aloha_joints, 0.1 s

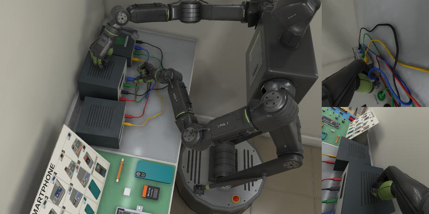R joints 72 10 -54 42 76 -63 -37, 668 -54 166, 4 5 -100, 56 83 6, 0, tips 14 38 125, 16 56 126, 6 43 74, -10 41 66, -21 39 59. L joints 45 9 -77 84 3 -48 -21, 532 -95 40, 80 16 -58, -9 98 16, 0, tips 13 -37 125, 16 -52 126, 6 -45 63, -10 -43 57, -22 -42 51. Torso joints 460. Base. Camera 424 878 1345, -1 -54 -84, -99 -11 8
[0.787, 0.151, -1.342, 1.473, 0.058, -0.836, -0.359, 0.00, 0.013, -0.037, 0.125, 0.016, -0.052, 0.126, 0.006, -0.045, 0.063, -0.010, -0.043, 0.057, -0.022, -0.042, 0.051, 1.251, 0.180, -0.938, 0.736, 1.329, -1.096, -0.637, 0.00, 0.014, 0.038, 0.125, 0.016, 0.056, 0.126, 0.006, 0.043, 0.074, -0.010, 0.041, 0.066, -0.021, 0.039, 0.059, 0.460, 0.000, 0.000, 0.000]

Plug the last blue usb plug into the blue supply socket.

[0.792, 0.150, -1.340, 1.460, 0.061, -0.827, -0.362, 0.00, 0.017, -0.056, 0.119, 0.019, -0.036, 0.119, 0.006, -0.045, 0.063, -0.010, -0.043, 0.057, -0.021, -0.041, 0.051, 1.228, 0.170, -0.939, 0.709, 1.332, -1.075, -0.664, 0.00, 0.015, 0.037, 0.125, 0.016, 0.056, 0.126, 0.006, 0.044, 0.074, -0.010, 0.041, 0.066, -0.021, 0.039, 0.059, 0.460, 0.000, 0.000, 0.000]
